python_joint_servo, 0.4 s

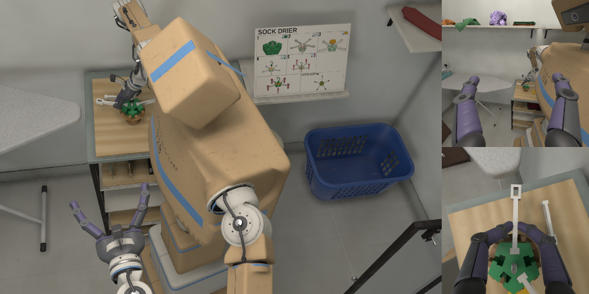R joints -5 81 -104 98 51 -29 -163, 85 -582 100, 44 -27 -86, -54 -84 -1, 2, tips 0 -10 145, 0 9 146. L joints 62 67 -33 127 -28 45 -168, 275 126 672, -12 -99 -7, -99 12 6, 126, tips 0 75 146, 0 -74 147. Torso joints 726. Base. Camera 343 622 1567, -31 -48 -82, -90 42 9
right.servo_j([-0.086, 1.413, -1.811, 1.712, 0.882, -0.498, -2.837])
right.gripper.move(0.002)
right.move_thumb(0.000, -0.010, 0.145)
right.move_index(0.000, 0.009, 0.146)
left.servo_j([1.074, 1.169, -0.576, 2.215, -0.490, 0.783, -2.941])
left.gripper.move(0.126)
left.move_thumb(0.000, 0.075, 0.146)
left.move_index(0.000, -0.074, 0.147)
torso.move(0.726)
base.move(0.000, 0.000, 0.000)

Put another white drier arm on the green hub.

right.servo_j([-0.085, 1.406, -1.809, 1.703, 0.877, -0.499, -2.834])
right.gripper.move(0.000)
right.move_thumb(0.000, 0.004, 0.138)
right.move_index(0.000, -0.013, 0.134)
